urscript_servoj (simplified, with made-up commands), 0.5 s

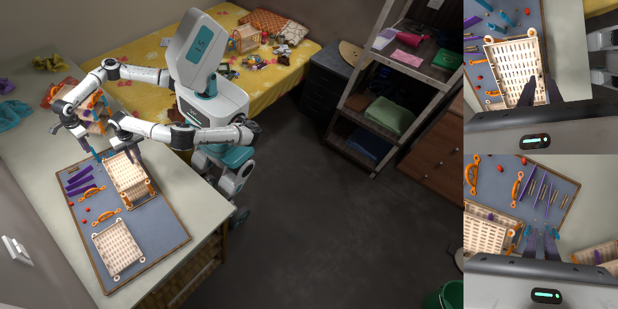R joints 107 46 -106 73 -78 88 21, 559 -342 181, 4 0 -100, 8 -100 0, 16. L joints 116 -12 -109 69 -57 78 -26, 424 -122 187, 0 0 -100, -99 15 0, 27. Torso joints 349. Base. Camera 650 701 1218, -44 -41 -80, -70 71 3
right: servoj([1.8709, 0.8087, -1.8526, 1.2733, -1.3675, 1.5387, 0.3586])
right: rq_move(222)
left: servoj([2.0179, -0.2118, -1.9077, 1.2010, -0.9921, 1.3600, -0.4468])
left: rq_move(201)
set_torso([0.349])
set_base([0.000, 0.000, 0.0000])

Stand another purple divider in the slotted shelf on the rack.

right: servoj([1.6966, 0.7168, -1.8463, 1.0714, -1.4352, 1.2977, 0.2603])
left: servoj([2.0588, -0.0235, -1.9143, 1.2497, -0.9681, 1.3426, -0.2968])
set_base([0.000, 0.000, -0.0001])
